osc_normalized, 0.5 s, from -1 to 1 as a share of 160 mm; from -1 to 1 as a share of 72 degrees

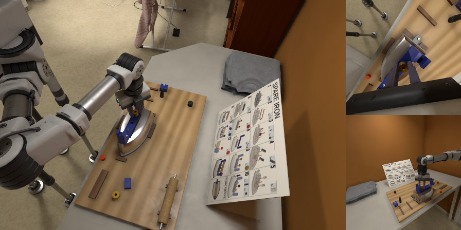R 565 62 116, -1 1 -100, 64 77 0, 24. Base. Camera 786 -374 752, -10 59 -80, 96 27 7

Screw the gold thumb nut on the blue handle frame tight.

[0.002, 0.002, -0.001, -0.004, 0.005, -0.810, 0.74, 0.000, 0.000, 0.000]
